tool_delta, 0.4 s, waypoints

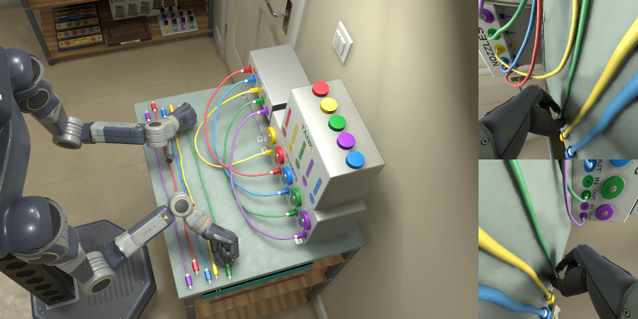R 45 1332 404, 15 64 -75, 98 -1 19, 0, tips 16 38 124, 17 57 125, 6 44 71, -10 40 63, -21 39 57. L -122 1332 937, -24 64 73, -95 0 -31, 0, tips 15 -38 124, 16 -57 126, 6 -44 70, -10 -40 61, -21 -40 56. Base. Camera 2194, 5 87 50, 100 -6 0

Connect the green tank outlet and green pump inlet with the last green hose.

R492497494501500499500t501514495i502486495m500500496r500500496l500500497 L494502495500500500501t502485494i503517494m500500496r500500497l500500498 B500500500
